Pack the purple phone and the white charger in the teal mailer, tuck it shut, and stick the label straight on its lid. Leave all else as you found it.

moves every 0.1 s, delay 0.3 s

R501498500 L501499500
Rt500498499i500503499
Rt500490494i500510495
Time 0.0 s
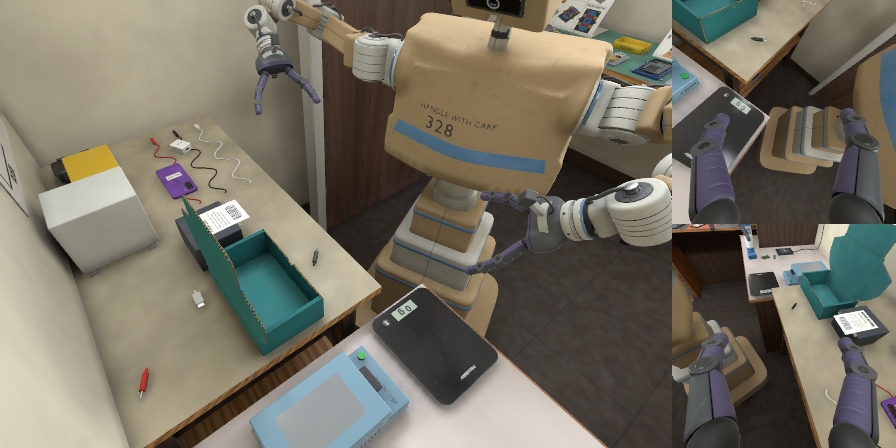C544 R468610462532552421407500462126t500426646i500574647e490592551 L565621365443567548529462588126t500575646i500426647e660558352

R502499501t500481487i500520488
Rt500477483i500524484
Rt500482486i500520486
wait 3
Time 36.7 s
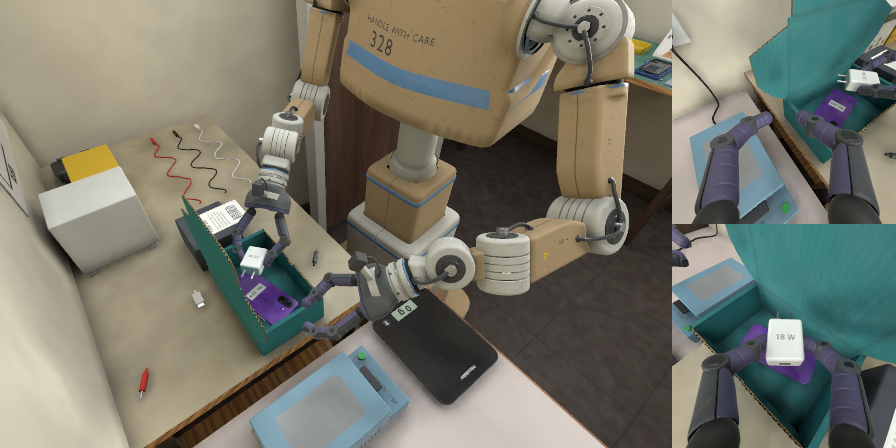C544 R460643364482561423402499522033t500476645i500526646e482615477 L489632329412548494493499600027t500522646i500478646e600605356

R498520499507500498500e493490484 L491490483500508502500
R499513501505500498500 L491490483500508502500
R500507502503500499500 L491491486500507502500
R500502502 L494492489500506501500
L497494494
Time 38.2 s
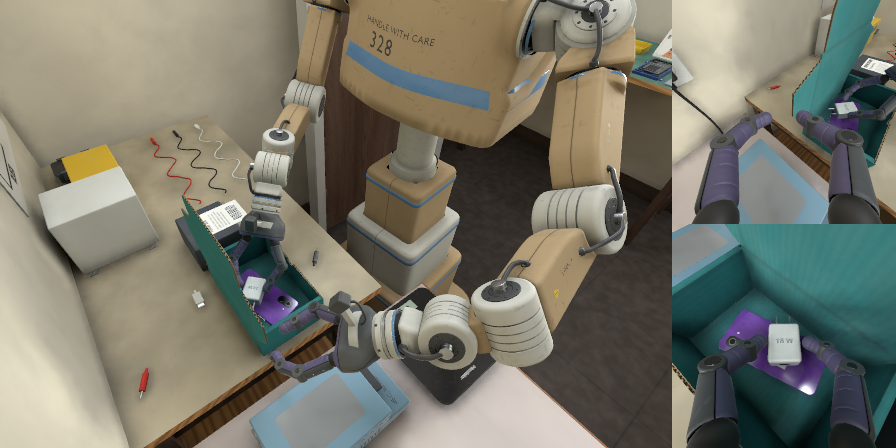C544 R458655361484569429402500522043t500470645i500530646e480612470 L481625314410542515516500599027t500522646i500478646e583588341

R499472528487507504500t500512498i500481496e508511534
R493476540490511504500t500504500i500495500e510509538
R488480547493513503500t500503501i500496501e512507538
R479483544496509502500t500502502i500500502e501503534
R469485537498503501500t500503501e483498531
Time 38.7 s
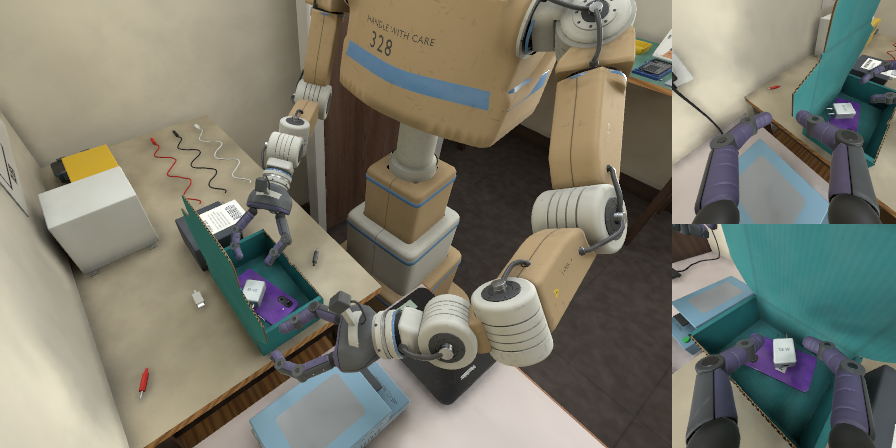C544 R459639368476547415404500527041t500470645i500528646e484618485 L481625314410542515516500599027t500522646i500478646e583588341

R457485526499495501500t500508498i500489497e457490526
R449485518500488500500t500519493i500472489
R447487513501483499500t500501500i500501500
R447487513502482499500t500495502i500509503
R460489511502486499500
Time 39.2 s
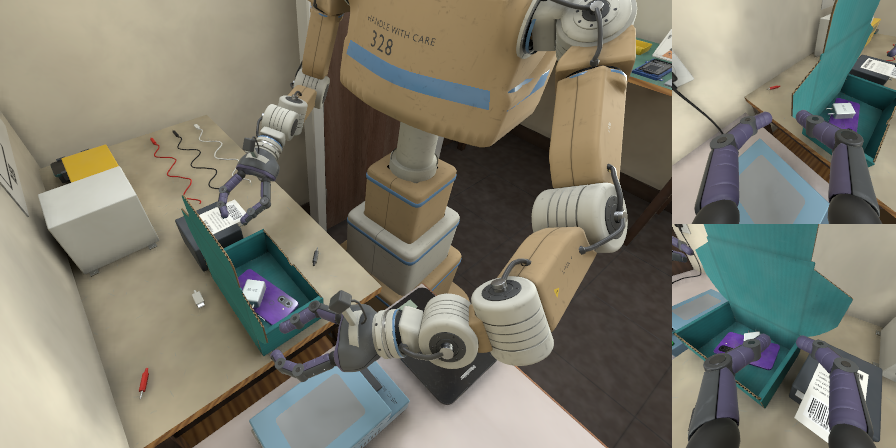C544 R445631386468540414406499535027t500477646i500521646e478618503 L481625314410542514516500599027t500522646i500478646e583588341

R472491508502490499500
R487495504501495499500
R495497502
hold
hold
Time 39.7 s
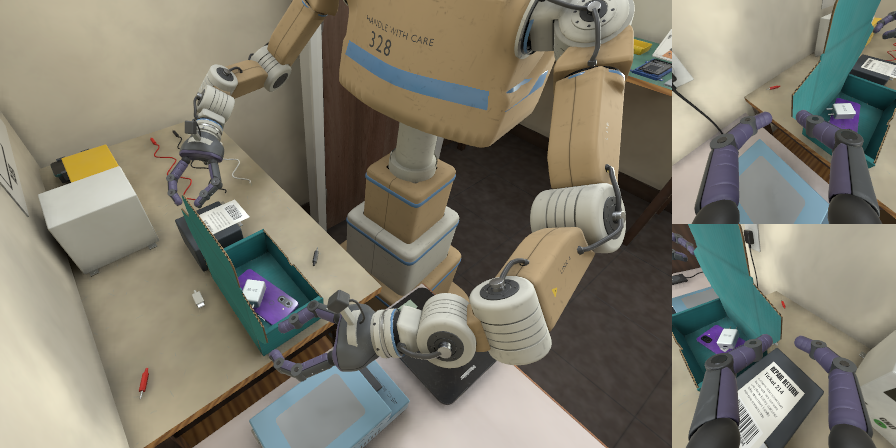C544 R423626391489542410401499511026t500478646i500521646e452605505 L481625314411542514516500599027t500522646i500478646e583588341

L501498501
hold
L501498502
R501498500
L501498502
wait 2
R501500497 L497499503
R502500491 L492500505
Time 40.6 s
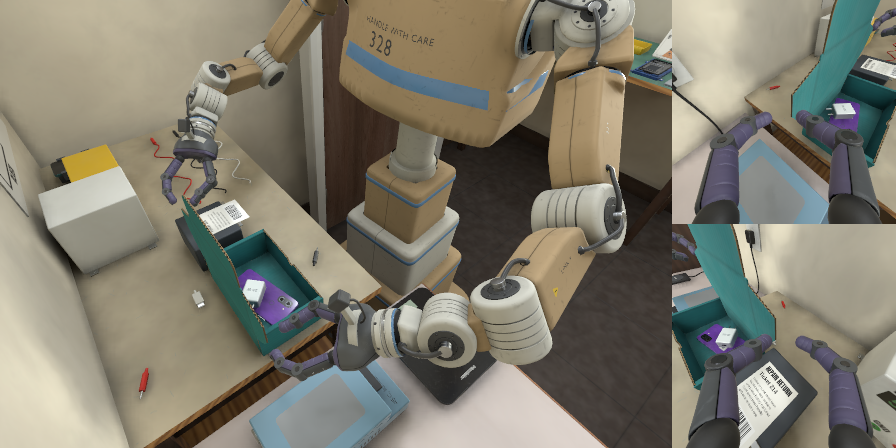C544 R422625391491542410400500510027t500478646i500521647e451604504 L481625314410542514516500599027t500522646i500478646e583588341

R504501485 L487500509
R507501480500499500500 L484500514501501500500
R511500479 L484500517
R513499481t500505500i500495500 L486499519500500500500t500495500i500504500
R511498488 L491498515
R507498494t500505500i500495500 L496498510t500495500i500505500
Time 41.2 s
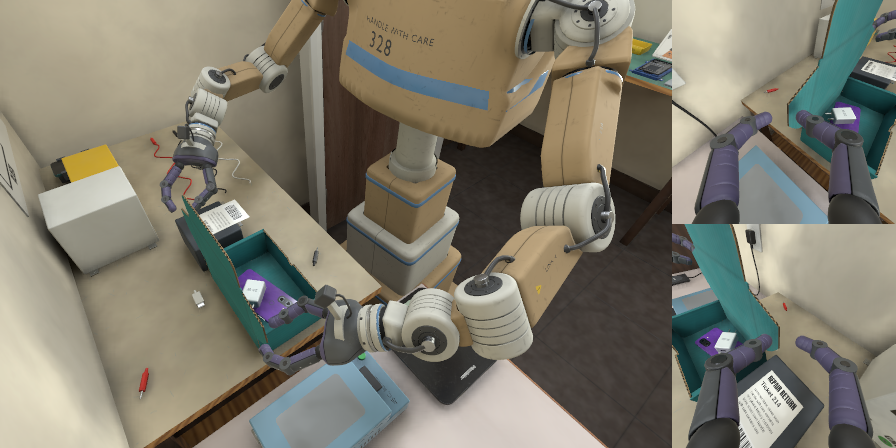C544 R423626385492542410400500509027t500478646i500521647e451605499 L476626317411542515517500599027t500522646i500478646e579588342

R503498498t500505500i500495500 L498498505t500495500i500505500
Rt500505500i500495500 Lt500495500i500504500
R501499501t500505500i500495500 L501498502t500495500i500505500
R502499501t500505500i500495500 L502498502t500495500i500505500
R503499502t500505500i500495500 L504498502t500495500i500505500
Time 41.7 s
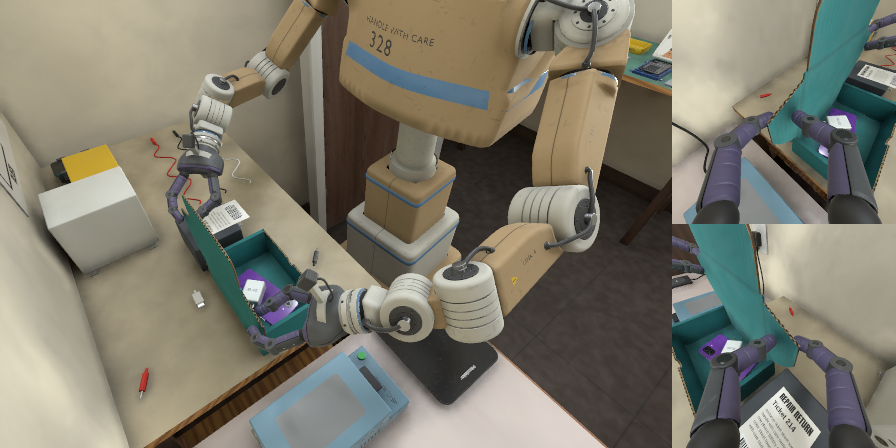C544 R427626379492542410400500509016t500484646i500516647e453606494 L471626323411542515517500599017t500516646i500483646e577591345

R504498503t500505500i500499500 L504498503t500499500i500505500
R505498504500502500500t500503498i500494497 L505499505500499500500t500498498i500504498
R507498504500504500500t500506496i500487494 L506499506500497500500t500494497i500510496
R510498503499507500500t500509495i500482491 L506498509500493500500t500489495i500515493
R513498502499511500500i500484493 L507498512500488500500i500514493
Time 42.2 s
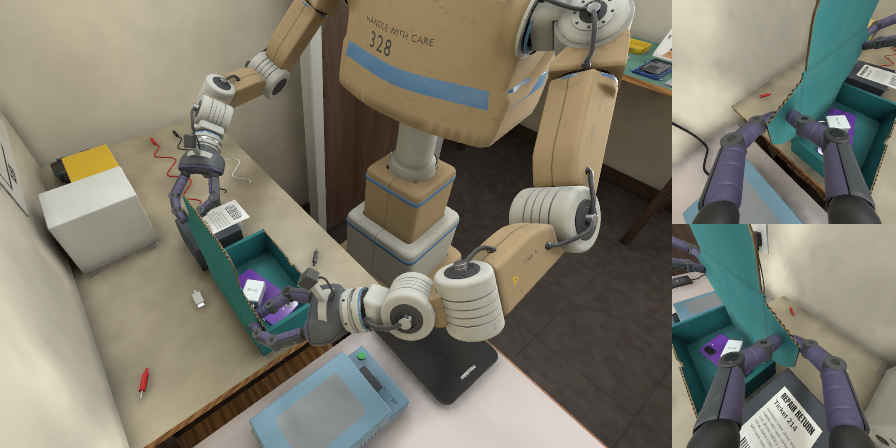C544 R428626379492542410400500509005t500490647i500512648e454606494 L471626323411542515517500599006t500511647i500488647e578592345

R515498501500515500500e524514500 L506498515500485500500i500515493
R515498499500517500500 L504498516500483501500i500516493
R515497496499519501500i500484493 L500498516500481501500t500494498i500517492
R515498494499519501500t500505498i500483492 L498499517500481501500t500496499
R515498493499519500500 L497498518500482501500e499519528
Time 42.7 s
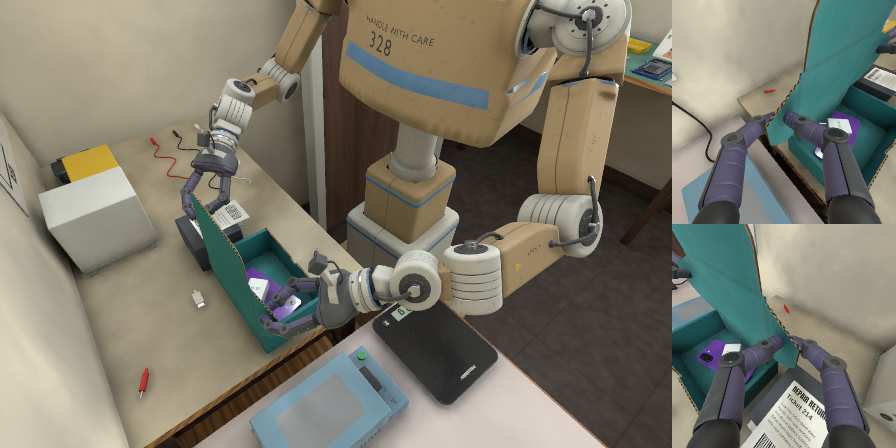C544 R432626381478543412403500524001t500493645i500510646e461611497 L474626327410543501501500600001t500506644i500489646e586601352

R514499492500517500500t500503499i500483492 L496498518500484500500i500517492
R515500492500514500500 L495499517500487500500t500496498i500516493
R514500493500509501500i500485493e513498475 L496500516500491500500
R513503497500505501500t500505497e508498486 L500503515t500494497i500514494
R513505503t500506497i500486494 L505505515
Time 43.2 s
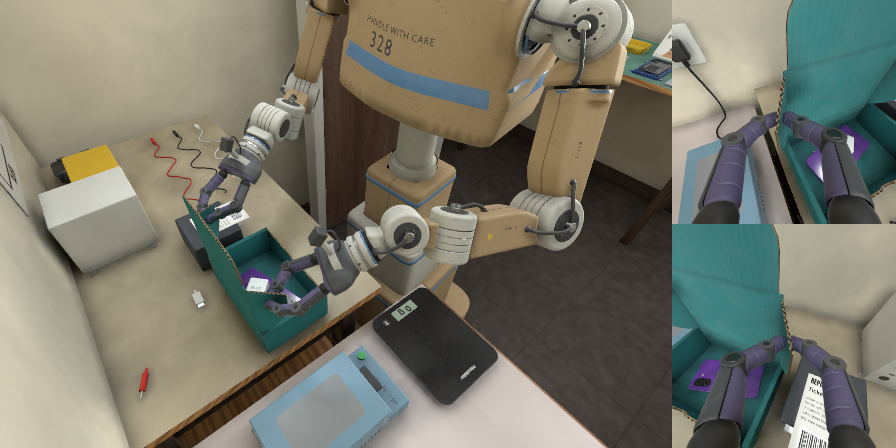C544 R438626379452542423415501553000t500494644i500509646e476617488 L474626333414543473470500595000t500506644i500491645e589612366

R514508507501500500500i500487495 L509508514
R514510508501499500500 L511511513499502500500
R513512508500498501500 L511513511
R511514508499497501500 L510515510499503501500
R510515508499497501500 L509516509500504501500
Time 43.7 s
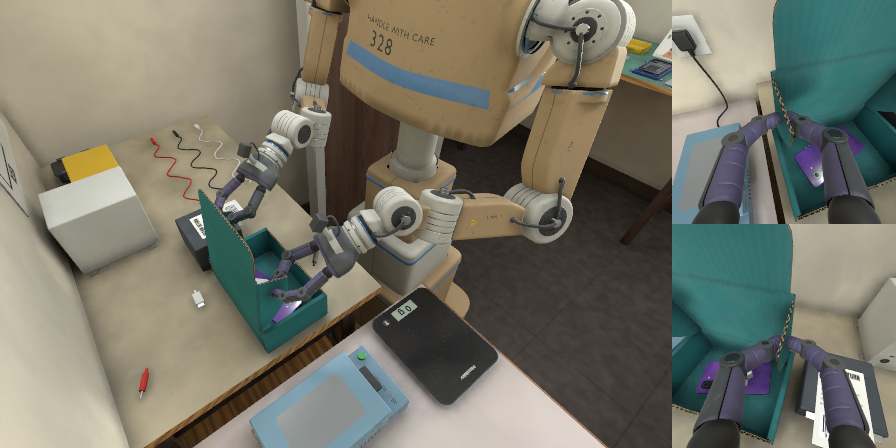C544 R445628379445542428420501560000t500493645i500508645e482617484 L475628339416543466462499592000t500507645i500491645e590615373

R509516507499497501500 L509517508500504501500
R508517507497496502500 L508517507499504503500
R507518507496496503500 L508518506498504505500
R507518506495497503500 L507519505498503506500
R505518506495497504500 L506519505498502506500t500494497i500509496
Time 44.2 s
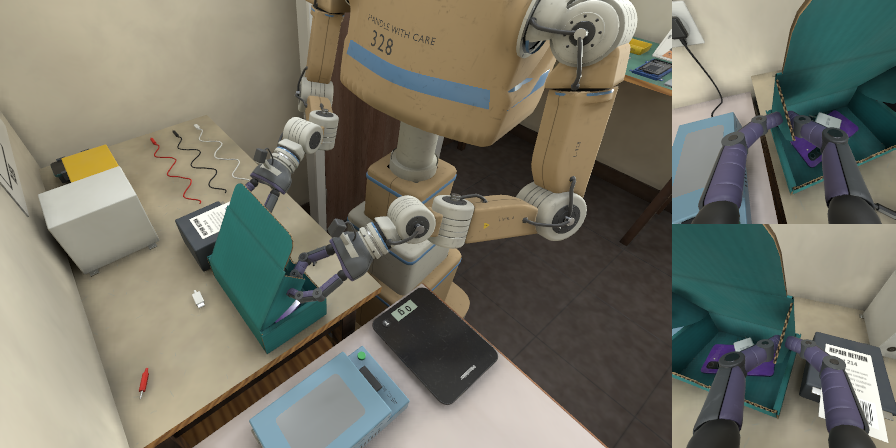C544 R450635383447540425418500558000t500492645i500508645e484619491 L481634343414540469466499594000t500507645i500492645e598616375

R504516504496498503500 L505517504498501505500t500498499i500503499
R503512503497499502500e498500503 L503513503498501503500t500501500i500499500
R502507502t500509496i500489495 L502508502t500503500i500496500
Lt500504500i500496500
L500500501500500501500
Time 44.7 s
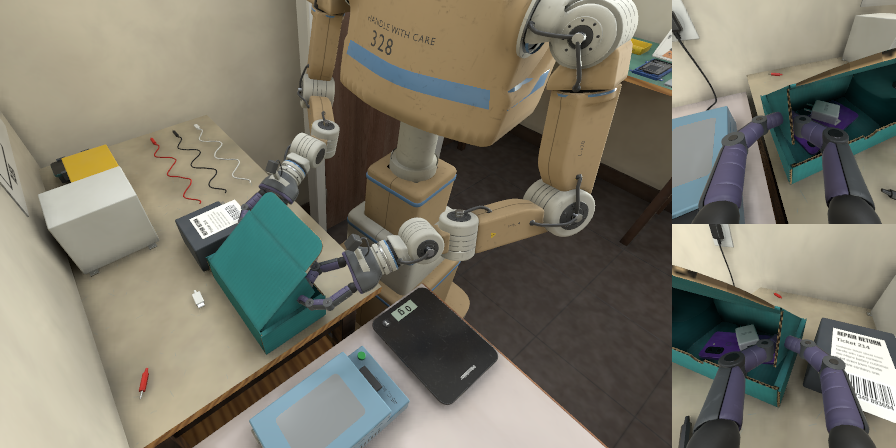C544 R453644386449531420416500554000t500492645i500507645e485620498 L485643345409531471469500595000t500508645i500492645e603617379

L501499501t500504500i500497501
L504498503500500500500t500504500
L509497505t500505500i500496501
L515496508i500496501
R501500500 L521494509500501500500t500506501i500493501e522496498
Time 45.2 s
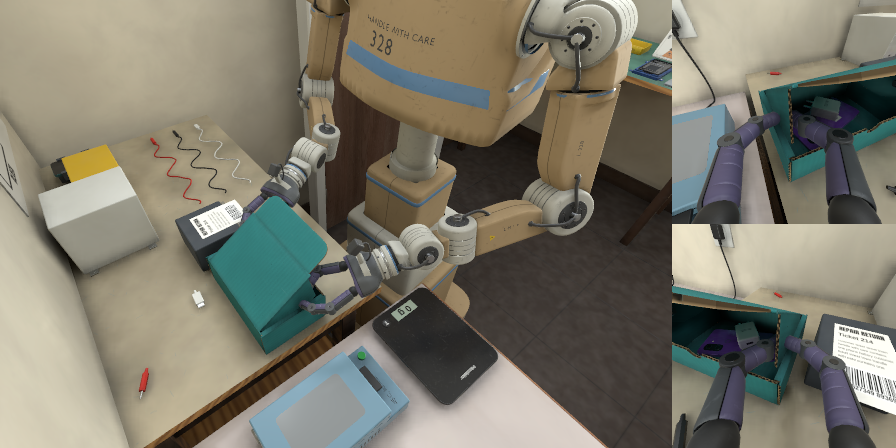C544 R453646387449530419416500554000t500492645i500507645e485620498 L485646346409529471470500595008t500513645i500488645e603617380

L523487500500504500500
R501500500500500500500 L521481488500506499500t500506500i500493500
L510477477500509497500t500505500i500494500
L495475471501511496500t500505500i500494500
L477476471501513493500t500506500i500493500
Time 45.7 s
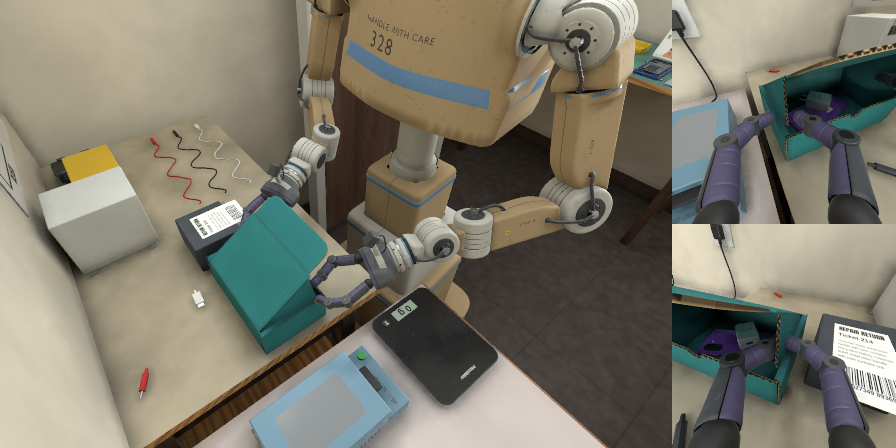C544 R453646387449529419416500554000t500492645i500507645e485620498 L493643348408530473472500596023t500520646i500481646e613616379

L463480476501513490500t500506500i500494500
L456483484503512489500t500508500i500492500
L455487492505510488500
L460495506508506486500t500511500i500489500
L462502519510503485500t500505500i500494500
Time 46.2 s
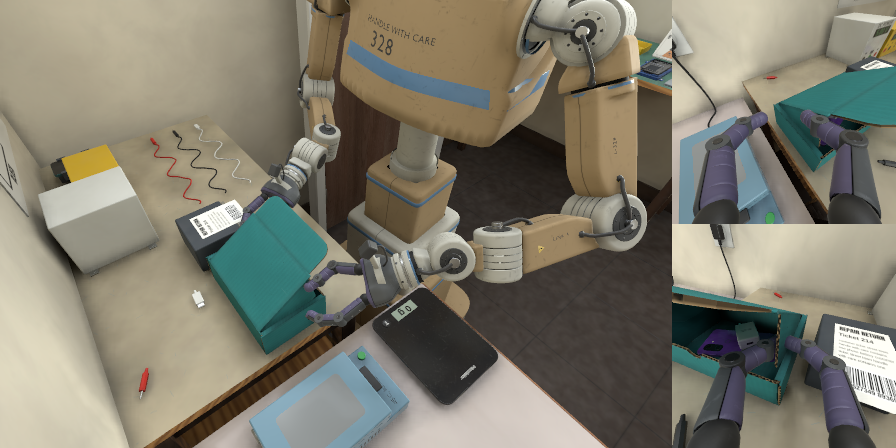C544 R453646386449529419416500554000t500492645i500507645e485620498 L488633336408539491491501600040t500529646i500472646e606606357

Rt500509495i500490496 L464507528512501485500t500513500i500486500
L465509530512500485500t500505500i500495500
L465509529512499485500t500515500i500485500
L468509528511499486500t500505500i500495500
L476506522509500489500t500511500i500488500
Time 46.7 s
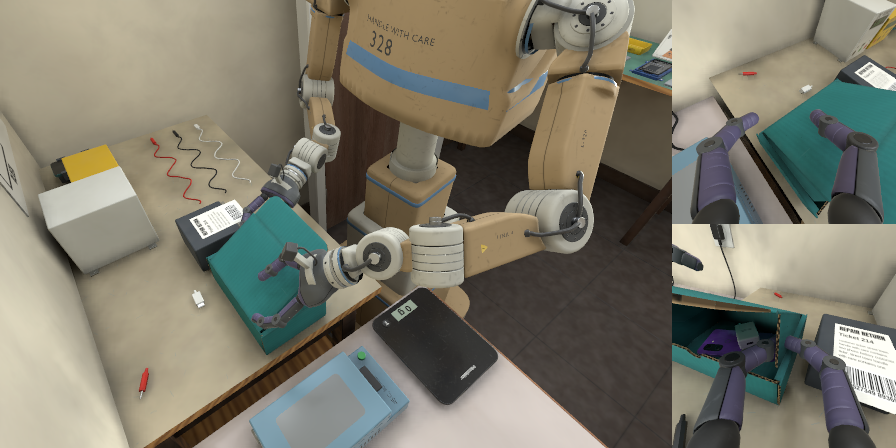C544 R453646386449529419416500554000t500492645i500507645e485620498 L467633339419559508499485599063t500540646i500461647e576596349

L486504515506500493500
L494501507
hold
hold
hold
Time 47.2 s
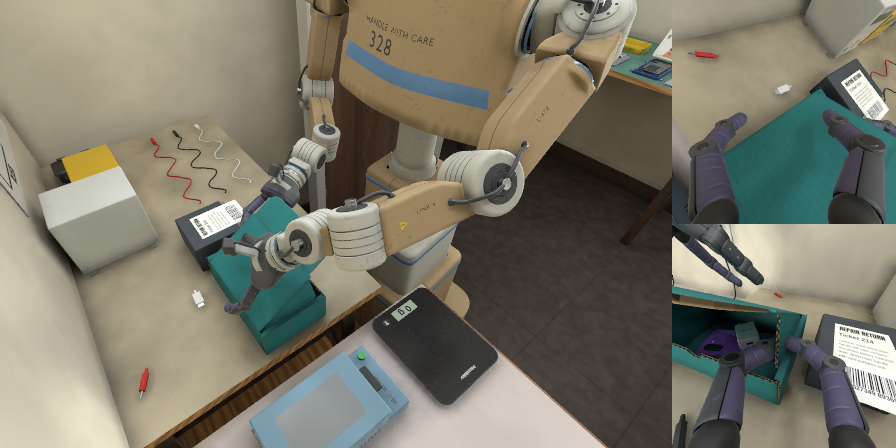C544 R453646386449529419416500554000t500492645i500507645e485620498 L452638351433571520494468594093t500555646i500446647e550583355

L502498501500500499500
hold
L502500501500499500500i500501500
L503503501
Rt500505498i500495499 L504507501500498500500
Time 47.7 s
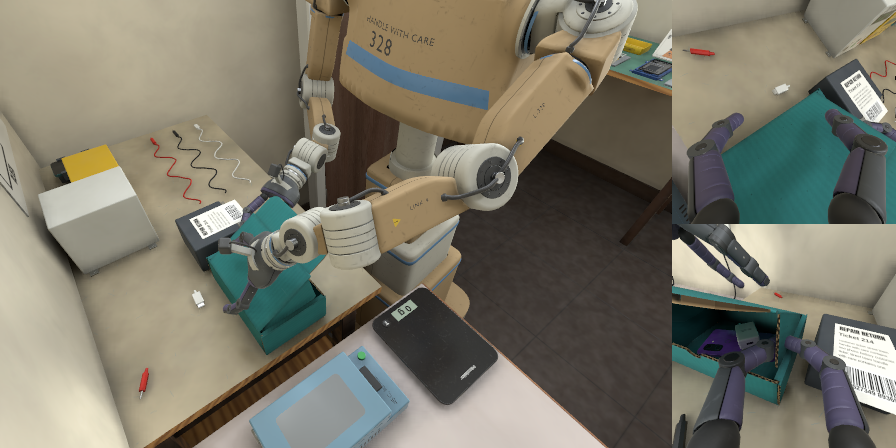C544 R453646386449529419416500554000t500492645i500507645e485620498 L451638352434572521494467594097t500557646i500443647e549581356

Rt500499500i500499500 L505513502500497500500
Rt500498500i500502500 L506515503500496499500t500497500i500504500
Rt500496500i500504500 L505512503499496500500t500493500i500510501
Rt500494500i500507500 L504507503499497500500t500497500i500504500
Rt500493501i500508501 L504503502500498500500t500501500i500498500
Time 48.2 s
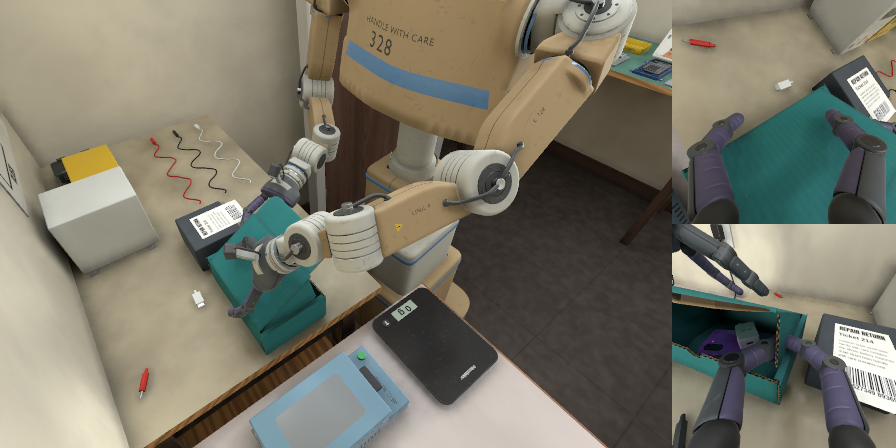C544 R453646387449529419416500554001t500491645i500508645e485620498 L453642352433572518490467594096t500557646i500444647e551584357

R502498502i500505501 L504503502
R505498504
R510497509500499501500i500501501
R517496515500499502500
R522494519501497506500t500497500i500503500 Li500499500
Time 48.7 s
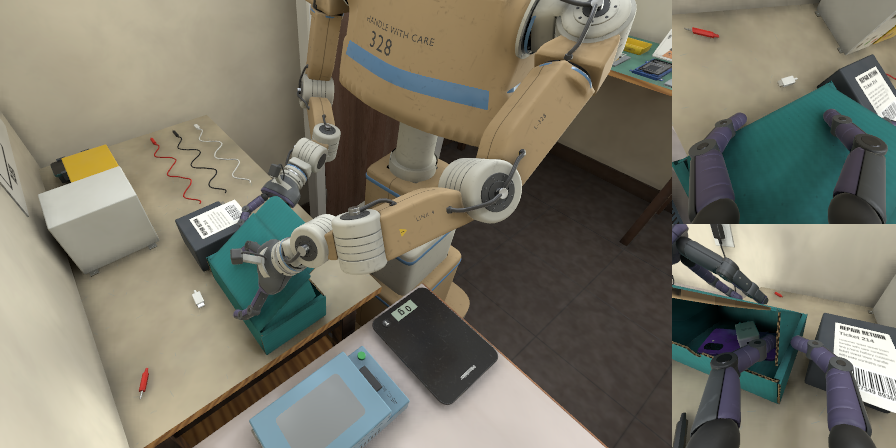C544 R454646387449530419416500554016t500483646i500516646e485620499 L453645352432572516486467593092t500555646i500447647e554589358

R524492519504493512500
R525490518507487520500t500494500i500506500
R526487518509483527500
R526485513509481532500t500495500i500506500
R525484504508482533500e482495508
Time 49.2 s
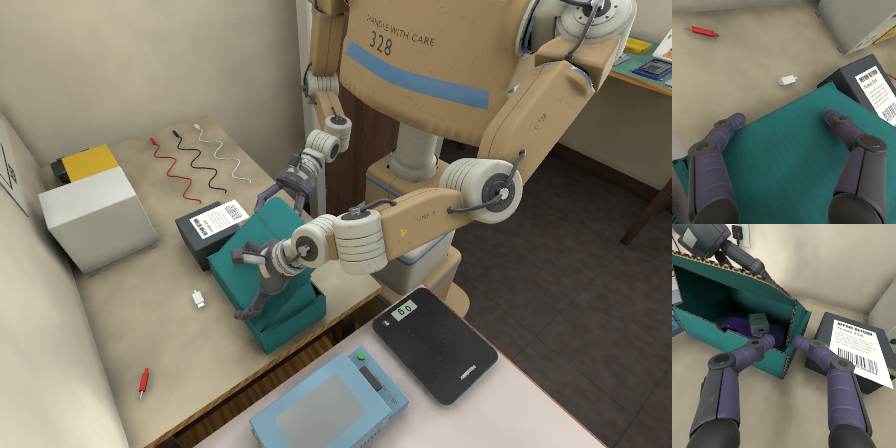C544 R463643395452527416412487546022t500480646i500519646e488620507 L454645352432572516486466593094t500556646i500445647e554589358

R524482491507484535500e486498494
R525480480506486538500i500501500e490500483
R525478474505486539500t500499500 Lt500500499
R524479473504487537500
R523479473504487536500
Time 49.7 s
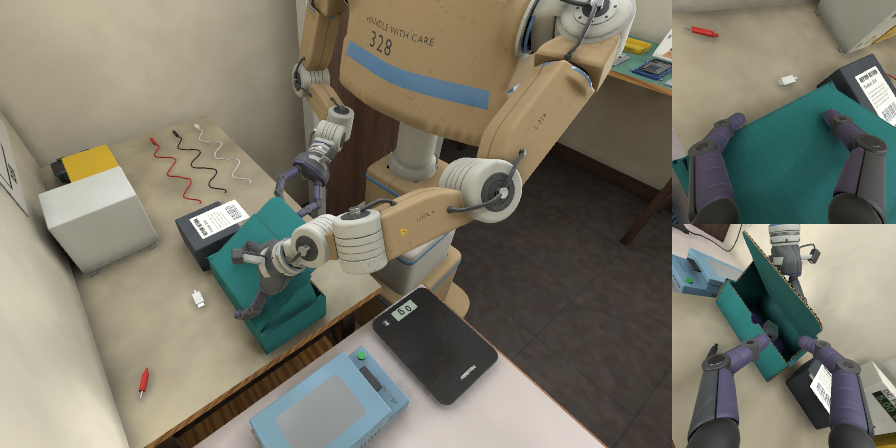C544 R477635397467515407428433515034t500475646i500525646e480618514 L454645352432572516486466593094t500556646i500445647e554589358

R523479474504487536500
R520482478504489532500
R514487485503492522500 Lt500500501
R508492492502495512500
R504495497
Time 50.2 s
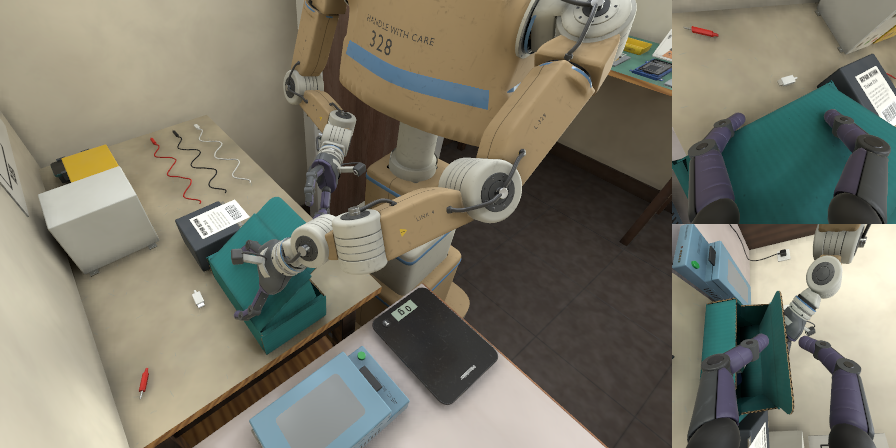C544 R489625383483504401484401499035t500474646i500525646e476618501 L454645352432572515486467593094t500556645i500445647e554589358

hold
hold
hold
R497501498500499500500 Lt500499501
R494504494t500501500
R490507490500497502500t500506498i500492498 Lt500499500
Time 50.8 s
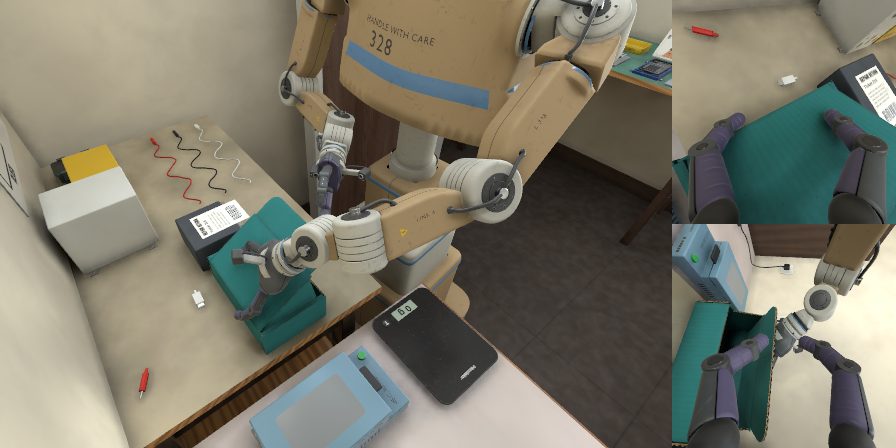C544 R493622379489504401500400496035t500474646i500525646e473617497 L454645352432572516486466593094t500556646i500445647e554589358

R489508488499496504500t500505500i500496500
R487509489499496507500t500504500i500496500
R489507491499496510500t500503501i500497501
R493505495499496515500t500504500e485492491
R497502498499496519500t500505500i500496500e486493493
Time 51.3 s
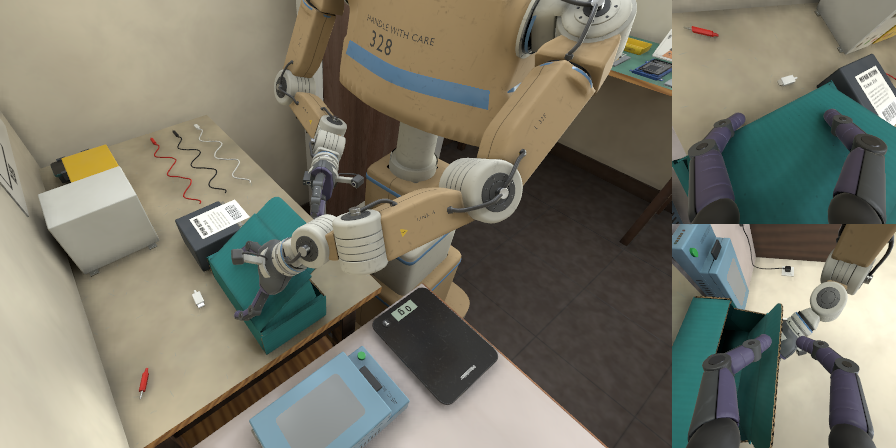C544 R489625375492503400503400497026t500478645i500521646e470615494 L454645352432572516486466593094t500556646i500445647e554589358

R499500500499496522500t500505500i500495500 L501500502499500500500t500499500
R500500501498497524500t500504500
R500501501497497526500t500505500i500496500 L502499502500499499500
R500503501496497529500t500505500i500501500
R500506501495498529500t500502500i500501500 L501499501501498499500
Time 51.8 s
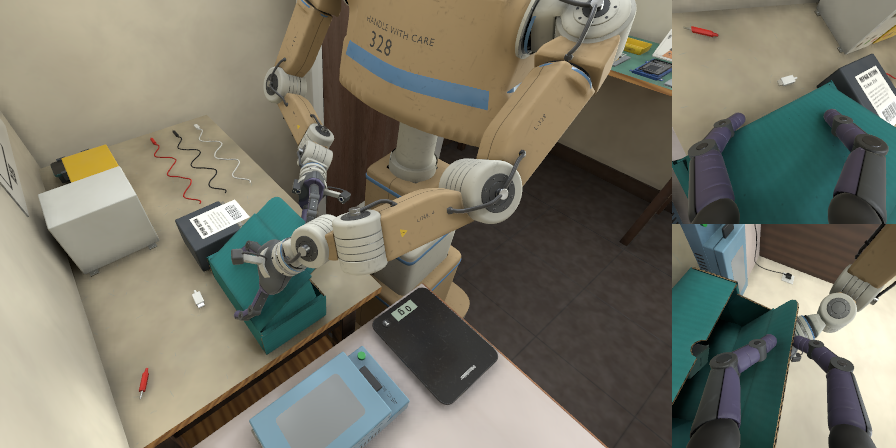C544 R486628372499499400531405501016t500484646i500517646e464612491 L454645352432572516486466593094t500556646i500445647e554589358

R500508501495499528500t500506497i500486495 L501498501
R500508499496499523500t500514493i500473488 L501498501502498500500
R498508498497500518500t500519489i500465482 L502498502502498500500
R496508497499501513500 L502498502502498499500
R494508496500502510500 L502498501502498499500
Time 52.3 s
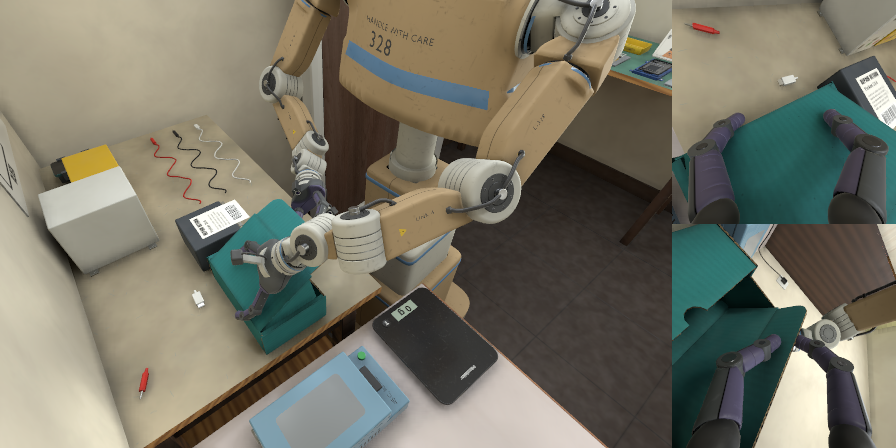C544 R486630373506491401571431510014t500488646i500519647e463611488 L454645352433572515483465592094t500555646i500445647e554589358

R492507495500502507500i500469484 L501498501503498499500t500501500
R492506494 L501498501503498499500t500499500
R491505493501501499500 L501498501503498499500t500495500i500507500
R491504493503501494500 L502499501502497499500t500490501i500514501
R491502494505502489500 L502499501502498500500t500486500i500523500
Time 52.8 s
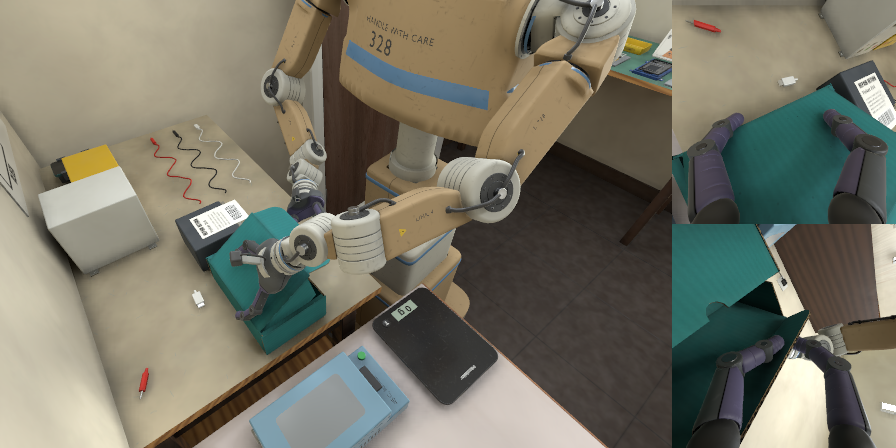C544 R484635371508489401585449513004t500492643i500513645e464611485 L453645352433572516481462591095t500555646i500444647e553589358

R492502496507504484500t500513493i500474486 L502499502502498500500t500505500i500499500
R494501499509506478500e497499504
R497501501511507474500t500509496i500481491e497500506 Li500488499
R497501502512509471500t500503499i500493498 Li500490499
R498502502512510470500t500499499i500501500 Li500491499
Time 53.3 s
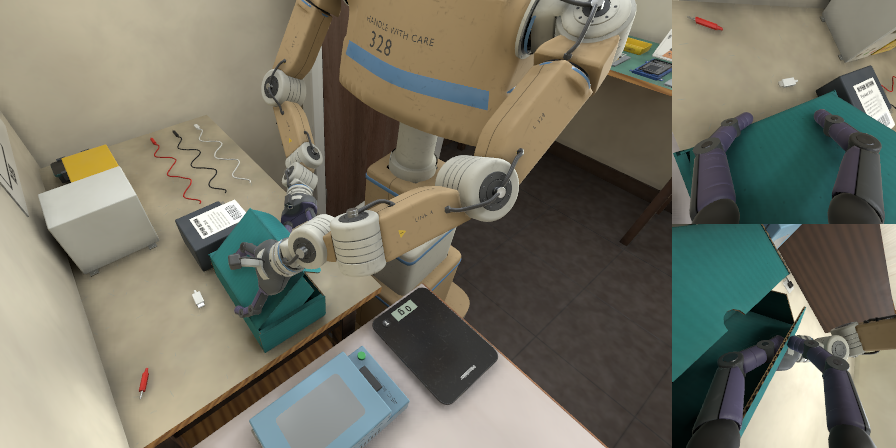C544 R480637368505494400578438508000t500494643i500511645e465611484 L453644352433572516478460589073t500545646i500455647e552588358

R499503502512511470500t500498499i500503500 Li500493499
R500503500511511471500t500500499i500498499
R501503500510512470500t500499500i500497499e506503498
R502504500509513469500t500492500i500501499 Li500496499
R503505500508514469500t500486501i500504499 L503500501i500498499
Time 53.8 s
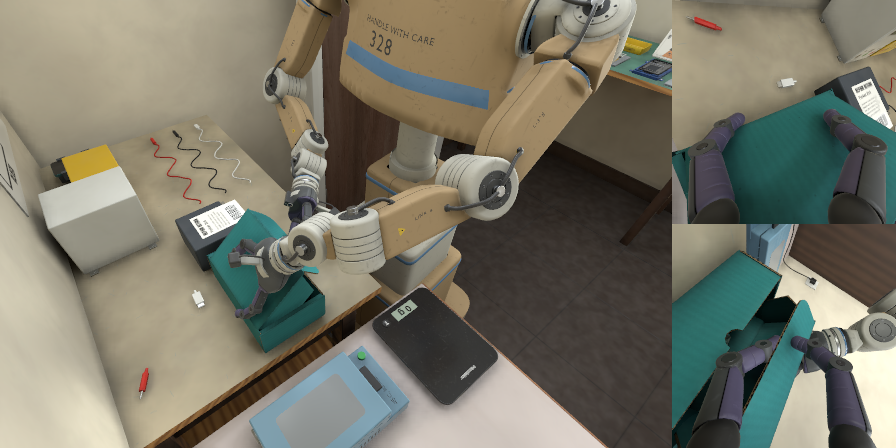C544 R480639369494514401539409484009t500491643i500517646e465612488 L453644352433572516478460589094t500555646i500444647e552588358

R503506499507514469500t500485501i500503499 Li500499499
R504505500505514472500t500489502i500505500 Li500500499
R503504500504514474500i500504500
R503503500503511480500 Li500500499
R502502500502508485500 Li500501500
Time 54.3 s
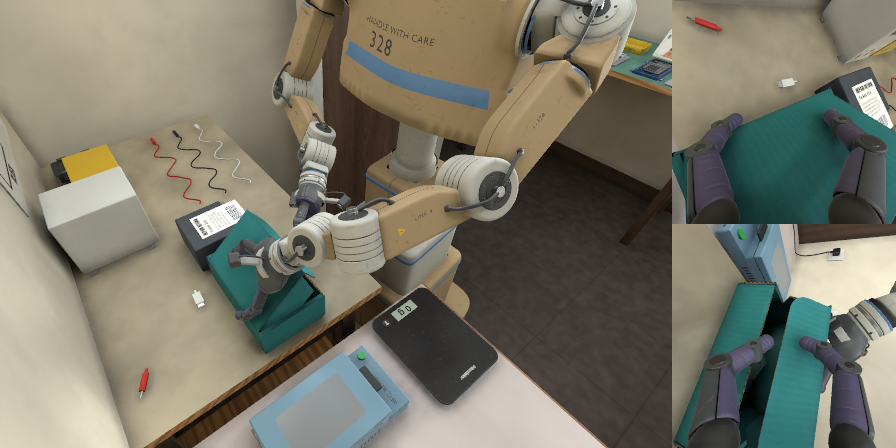C544 R481641369486534407486407468033t500477645i500527646e471615488 L453644352433572516478460589096t500555646i500442646e552588358

R500501500i500499501
hold
Ri500498501 Li500501501
Ri500498501
Ri500498501 Li500502501
